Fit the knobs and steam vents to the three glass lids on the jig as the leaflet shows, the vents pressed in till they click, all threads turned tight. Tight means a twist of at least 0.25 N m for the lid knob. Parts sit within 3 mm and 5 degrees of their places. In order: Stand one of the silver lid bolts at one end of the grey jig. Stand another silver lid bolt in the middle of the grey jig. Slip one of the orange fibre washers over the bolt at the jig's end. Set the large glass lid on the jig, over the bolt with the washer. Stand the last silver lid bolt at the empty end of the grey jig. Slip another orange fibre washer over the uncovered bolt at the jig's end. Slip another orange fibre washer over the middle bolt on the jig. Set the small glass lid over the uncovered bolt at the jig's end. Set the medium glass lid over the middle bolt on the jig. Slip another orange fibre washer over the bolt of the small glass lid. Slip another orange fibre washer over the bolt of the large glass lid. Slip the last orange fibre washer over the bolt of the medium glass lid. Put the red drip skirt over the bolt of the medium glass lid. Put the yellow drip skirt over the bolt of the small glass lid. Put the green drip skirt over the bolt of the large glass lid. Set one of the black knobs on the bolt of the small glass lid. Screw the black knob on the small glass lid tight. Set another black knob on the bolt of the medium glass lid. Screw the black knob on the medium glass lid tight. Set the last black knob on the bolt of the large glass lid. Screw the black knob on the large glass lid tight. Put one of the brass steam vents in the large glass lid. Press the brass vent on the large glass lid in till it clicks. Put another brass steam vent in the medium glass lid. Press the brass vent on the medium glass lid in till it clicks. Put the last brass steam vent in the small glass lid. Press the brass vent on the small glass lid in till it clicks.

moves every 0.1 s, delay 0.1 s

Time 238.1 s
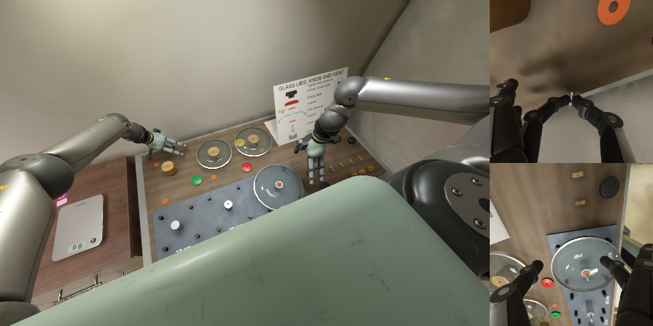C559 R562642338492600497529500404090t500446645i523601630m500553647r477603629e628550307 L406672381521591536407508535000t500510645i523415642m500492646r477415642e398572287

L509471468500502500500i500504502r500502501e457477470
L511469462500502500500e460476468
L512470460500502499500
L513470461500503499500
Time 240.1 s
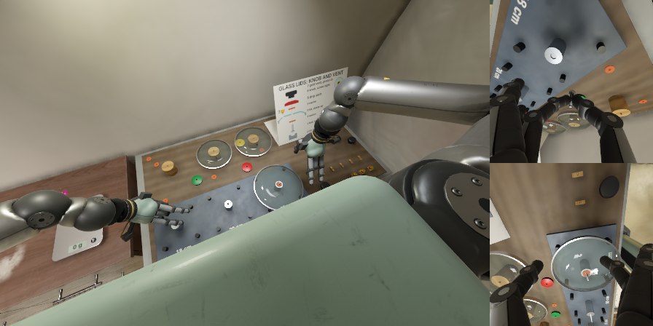C559 R562642339492600497529500404090t500446645i523601630m500553647r477603629e628550307 L431647293527591532414508550000t500510645i523421645m500492646r477419644e358557224

L508512471
L504512486500501500500
L501509497
L500505500
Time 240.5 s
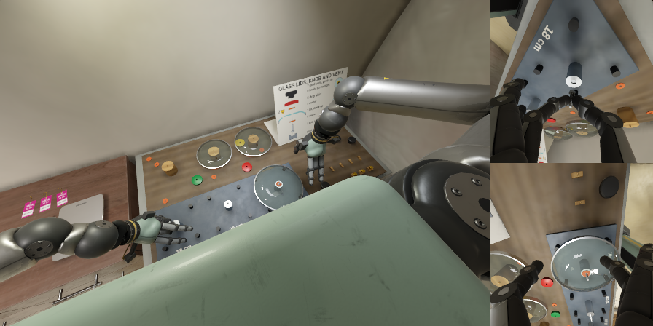C558 R562642339492600497529500404090t500446645i523601630m500553647r477603629e628550308 L435652281527591531414508551000t500510645i523421645m500492646r477419644e358560217

hold
hold
hold
hold
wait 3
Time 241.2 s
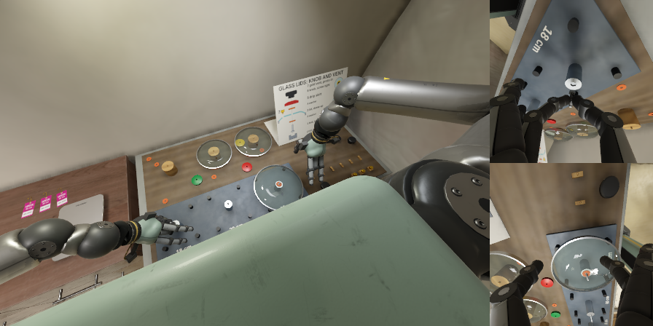C559 R562642339492600497529500404090t500446645i523601630m500553647r477603629e628550307 L435653281527591531415508551000t500510645i523421645m500492646r477419644e358560217

L500501500
hold
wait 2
L500503498501499500500
L500505497501498501500
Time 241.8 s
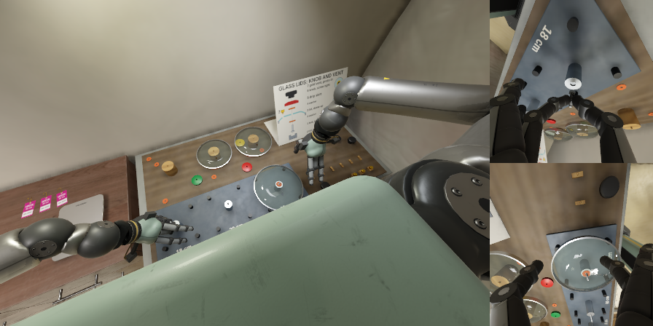C559 R562642339492600497529500404090t500446645i523601630m500553647r477603629e628550307 L435653282527591531414508551000t500510645i523421645m500492646r477419644e358560217

L500506496500498501500
L499507496501497501500
L499507497501497501500
L500506497
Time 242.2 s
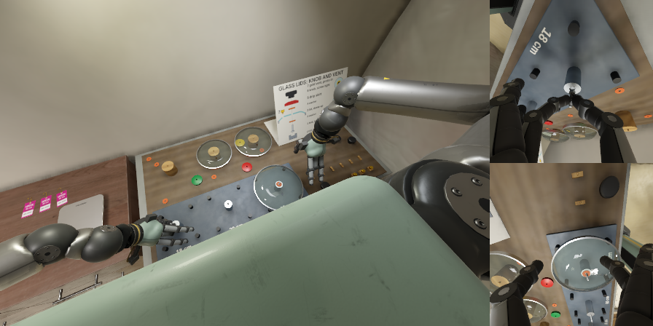C559 R562642339492600497529500404090t500446645i523601630m500553647r477603629e628550307 L434656280525591533412506548000t500510645i523421645m500492646r477419644e358561216

L500503499501499500500
hold
hold
hold
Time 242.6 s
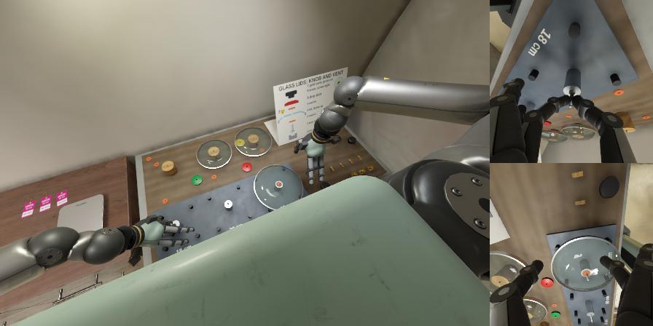C559 R562642339492600497529500404090t500446645i523601630m500553647r477603629e628550307 L434657280524591534412506547000t500510645i523421645m500492646r477419644e358562216

hold
L501502500
L501503501
L501503502
L502503502
L502503502
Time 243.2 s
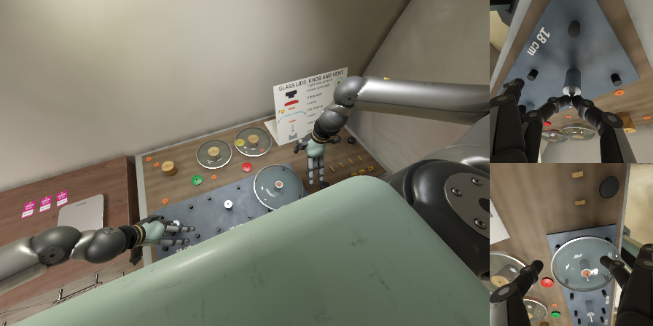C559 R562642339492600497529500404090t500446645i523601630m500553647r477603629e628550307 L434657281524591534412506547000t500510645i523421645m500492646r477419644e359563217

L501503501
hold
L500502499
L500502499
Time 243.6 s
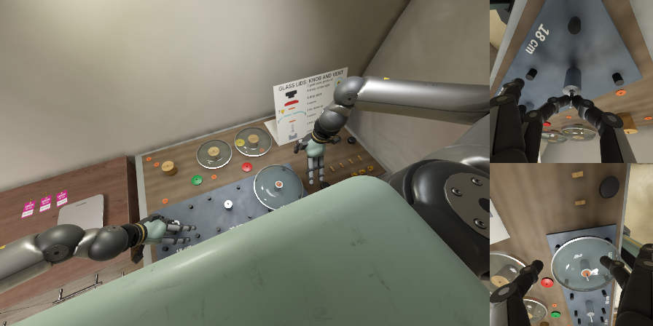C559 R562642339492600497529500404090t500446645i523601630m500553647r477603629e628550307 L435658282524591534412506547000t500510645i523421645m500492646r477419644e359563218

L500502499
hold
hold
Lt500493497i500501500m500509497r500501500
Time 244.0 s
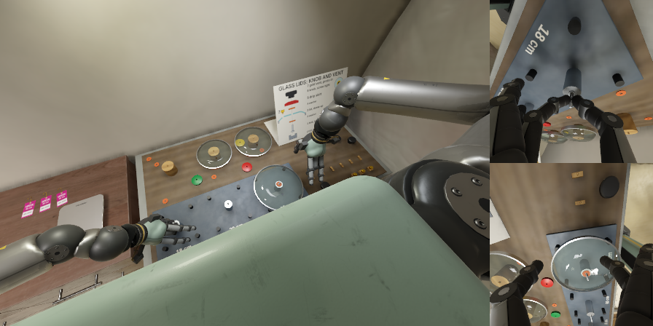C559 R562642339492600497529500404090t500446645i523601630m500553647r477603629e628550307 L435659282524591534412506547000t500510645i523421645m500492646r477419644e359563218

L500501499t500498499m500503499r500501500
Lt500501500i500499500m500500499r500499500
Li500499500m500500499r500499500
Lt500501500m500500499
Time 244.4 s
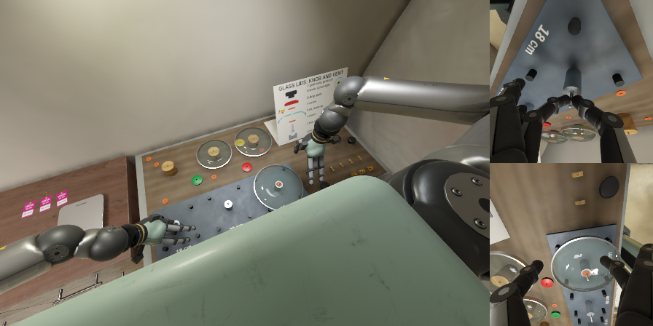C559 R562642339492600497529500404090t500446645i523601630m500553647r477603629e628550307 L435658282524591534412506547002t500510645i523422645m500490646r477420644e359563218

Lt500501500m500499500
Lt500503500m500497500
Lt500506500i500492496m500495501r500493496
Li500487492r500486491
